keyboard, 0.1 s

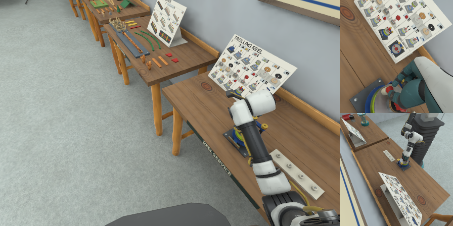R 338 563 459, 1 100 1, 57 -2 82, 2, tips 15 34 124, 16 58 126, 6 43 74, -10 40 66, -22 39 59. Base. Camera 1554, 0 76 65, 100 0 0

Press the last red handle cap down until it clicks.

> f1 x2 index 0 -2 0
